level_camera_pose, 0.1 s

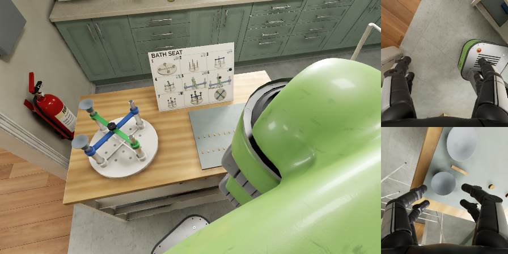R 477 730 420, -7 99 8, -61 -11 78, 67, tips 18 -41 146, 18 41 146, -18 41 146, -18 -41 146. L -444 897 -257, 0 100 0, 67 0 74, 126, tips 18 74 147, 18 -74 147, -18 -74 147, -18 74 147. Base. Head -40 57. Camera 1633, 0 84 54, 100 0 0
R619682355493599508439489578067t500500500i500500500m500500500r500500500 L389724186500600500567500574126t500500500i500500500m500500500r500500500 B500500500 E500500

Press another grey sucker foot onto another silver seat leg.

R619688355493599509439489578067
